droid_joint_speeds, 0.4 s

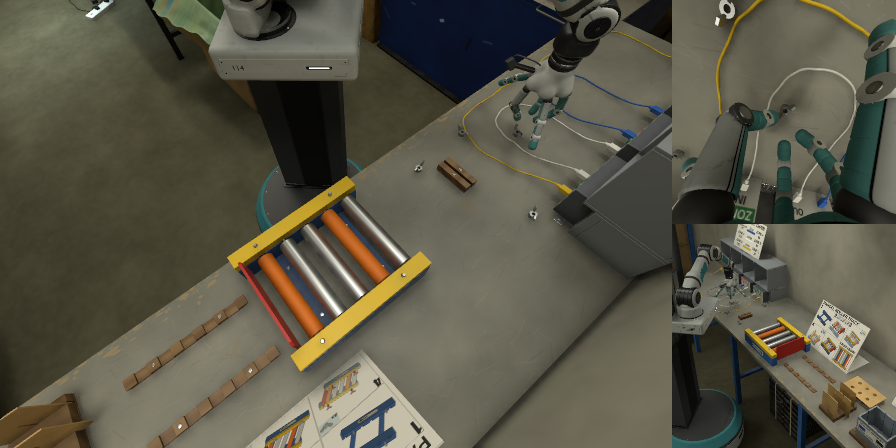R joints -86 60 69 0 52 -14, 102 665 77, 0 -1 -100, -18 98 -1, 31, tips 0 -24 146, 112 -37 129, 14 19 147, -14 20 147, -113 -37 129. Torso joints 744. Camera 759 256 721, -43 -10 -90, -9 99 -7

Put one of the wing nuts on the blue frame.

[0.00, 0.06, -0.03, 0.00, -0.03, -0.04, 0.80, 0.000, 0.000, 0.000, 0.000, 0.000, 0.000, 0.000, 0.000, 0.000, 0.000, 0.000, 0.000, 0.000, 0.000, 0.000, 0.000]
